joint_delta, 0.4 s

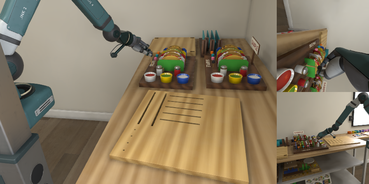R joints 39 27 117 -26 -61, 524 -407 135, 11 -76 -64, 99 9 6, 3, tips 15 36 124, 15 65 125, 7 44 70. Torso joints 618. Base. Camera -548 -574 495, 86 19 -46, 19 -98 -6

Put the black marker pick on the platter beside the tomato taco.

R465600377511526497t500501500i500499500m500500501 B500500500
